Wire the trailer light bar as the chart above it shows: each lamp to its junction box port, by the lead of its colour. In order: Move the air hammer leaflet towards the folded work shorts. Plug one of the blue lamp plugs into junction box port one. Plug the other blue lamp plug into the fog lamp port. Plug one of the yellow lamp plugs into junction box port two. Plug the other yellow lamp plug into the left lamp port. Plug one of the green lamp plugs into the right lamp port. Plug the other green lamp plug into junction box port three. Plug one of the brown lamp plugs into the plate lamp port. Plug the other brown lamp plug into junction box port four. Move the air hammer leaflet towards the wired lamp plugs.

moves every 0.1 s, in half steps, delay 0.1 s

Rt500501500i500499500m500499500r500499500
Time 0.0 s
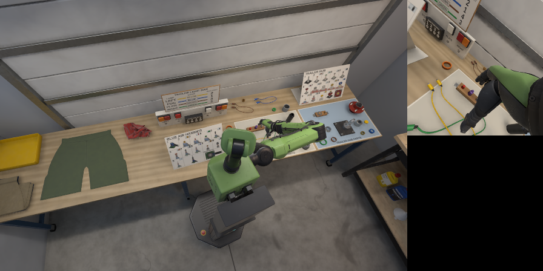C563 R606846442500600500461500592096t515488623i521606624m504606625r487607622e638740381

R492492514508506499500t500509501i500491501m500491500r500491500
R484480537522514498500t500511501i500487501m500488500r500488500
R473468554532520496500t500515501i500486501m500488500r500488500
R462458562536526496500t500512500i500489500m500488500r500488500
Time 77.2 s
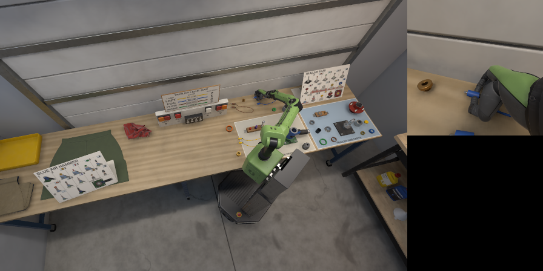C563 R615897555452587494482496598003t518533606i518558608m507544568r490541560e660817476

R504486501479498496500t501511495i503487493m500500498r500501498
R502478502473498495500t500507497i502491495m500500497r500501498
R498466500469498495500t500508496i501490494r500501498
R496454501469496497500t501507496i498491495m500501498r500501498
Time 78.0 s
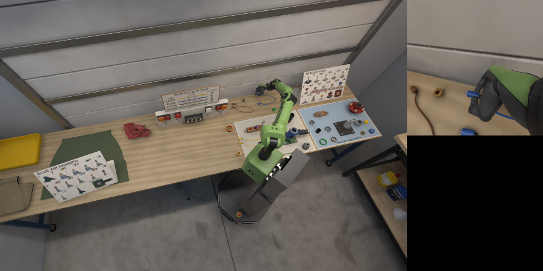C563 R615882554452580463476528593003t518533607i518557608m507545563r490543556e648807483

R504394477497486539500t501512493i502488493
R504390477500482535500t501514492i503486491
R504390477505480528500t502515491i504484490
R502388479507478519500t502517490i503483489
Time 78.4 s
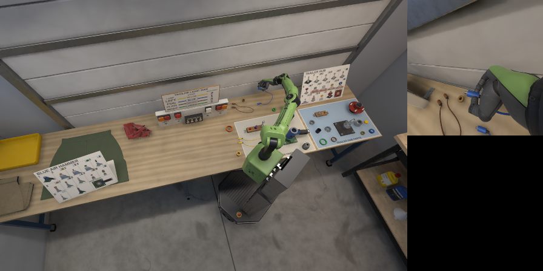C563 R615861550438565456463524589003t518534606i519557608m507545563r490543556e653807480

R500388480508480513500
R499390482512482512500
R501394484515486516500i503483489
R501402486518490519500
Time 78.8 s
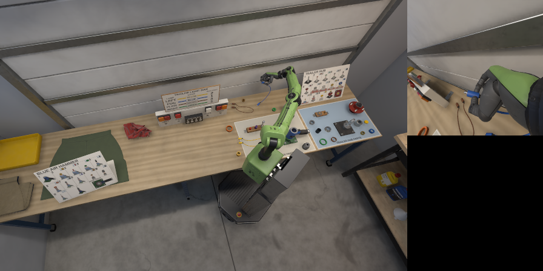C563 R616838546437560450447514584003t518534606i519557608m507545563r490543556e653802479

R502412487518492521500
R500418490518494521500
R501420492518496519500
R501420492519498515500t502515491i503485491
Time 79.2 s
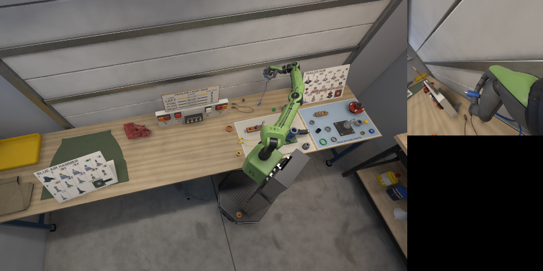C563 R616818544433558454441495580003t518534606i519557608m507545563r490543556e655798476

R503416493520498511500t502511494i502489494m500500499r500501499
R503410493523500506500t501507496i501492496
R501402494525504502500
R501394492526508495500
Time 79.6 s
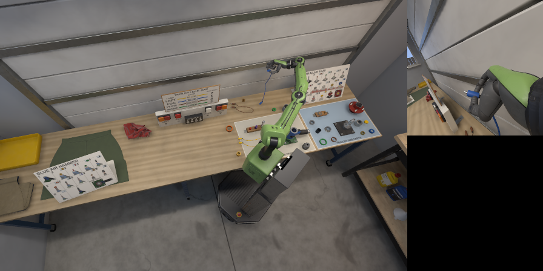C563 R617797543428558462441476577003t518534606i519557608m507545562r490544555e657791474

R501386492529510493500r500499501
R499382492532512494500
R494410499526512508500
R487456508515508526500
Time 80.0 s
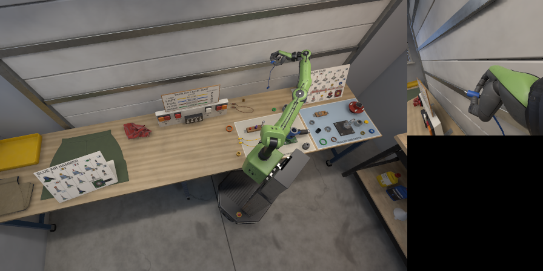C563 R617778542428566478444464575003t518534606i518557608m507545562r490543555e654780470

R472502513503500542500t501508495i502491495m500500501
R451530511495492552500
R426534497493486552500t501510494i502489494
R407520480493484550500t501512494i502487493
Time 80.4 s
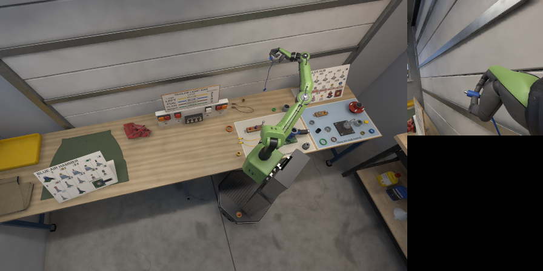C563 R610771544413547484458446573003t518534606i519557608m507545563r490543556e662788468

R404502464494482546500t501513493i503486492
R415488456495482541500t502515491i503484490
R429480456496484533500t502517489i501482488
R441478456499486527500i503483489
